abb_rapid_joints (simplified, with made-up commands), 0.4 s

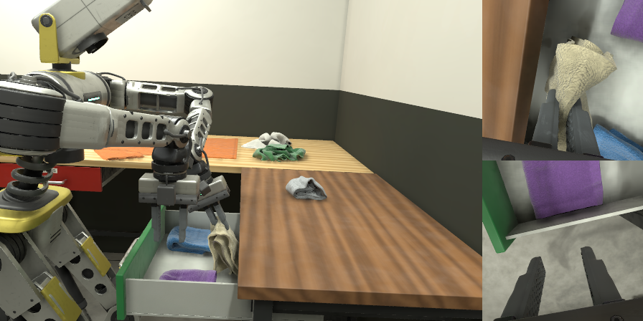R joints 97 64 -106 129 86 -81 -24, 337 -234 856, 0 0 -100, 100 -2 0, 39. L joints 88 9 -112 102 55 -73 13, 437 -22 790, 45 -1 -89, -89 2 -45, 9. Torso joints 347. Base. Camera 455 -966 1184, 2 97 -22, 100 -1 5
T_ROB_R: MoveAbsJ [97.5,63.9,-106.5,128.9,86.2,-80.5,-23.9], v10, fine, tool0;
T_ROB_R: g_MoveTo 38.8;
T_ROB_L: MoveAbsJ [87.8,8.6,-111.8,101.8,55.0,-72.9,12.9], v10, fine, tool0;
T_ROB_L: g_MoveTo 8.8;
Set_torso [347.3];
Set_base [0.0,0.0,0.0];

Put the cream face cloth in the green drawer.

T_ROB_L: MoveAbsJ [86.1,7.7,-114.2,109.0,47.2,-77.5,22.4], v100, fine, tool0;
T_ROB_L: g_MoveTo 4.3;
Set_base [-0.2,0.0,0.0];
